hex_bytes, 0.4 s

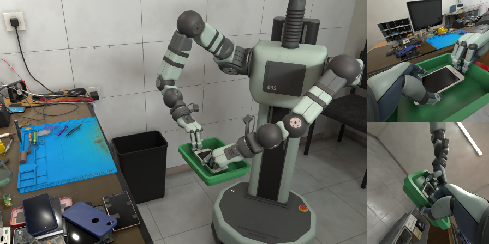R 58 559 917, 20 93 -30, 45 -36 -82, 0, tips 12 29 104, 17 42 105, 3 42 104, -10 40 102. L 102 553 826, -26 79 55, 91 1 42, 35, tips 13 -9 105, 13 -74 106, 5 -38 53, -8 -36 47. Camera 622, 1 45 89, 100 -1 0

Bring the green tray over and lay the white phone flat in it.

7FC7F97F86FA7F07F0FFF8008008008008008008008008008008008007CD7FF8467F28007FDC1A800800800800800800800800800800800800
